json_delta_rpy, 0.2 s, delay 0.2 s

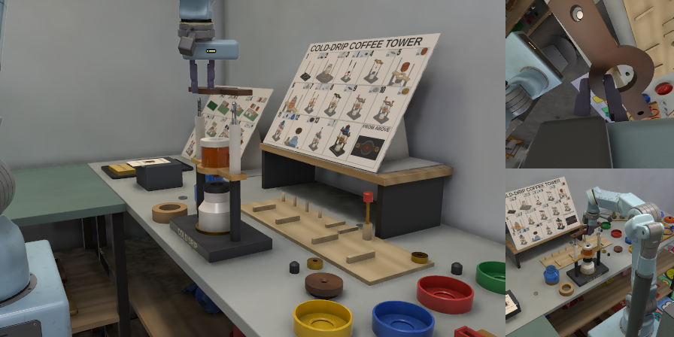R 456 -13 1115, 5 14 -99, 94 -34 0, 19. Camera 115 -840 1146, 48 85 -21, 87 -49 0

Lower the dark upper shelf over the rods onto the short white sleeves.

{"arm": {"rotation": {"roll": 0.0, "pitch": 0.0, "yaw": -0.2}, "grip": 0.12}}
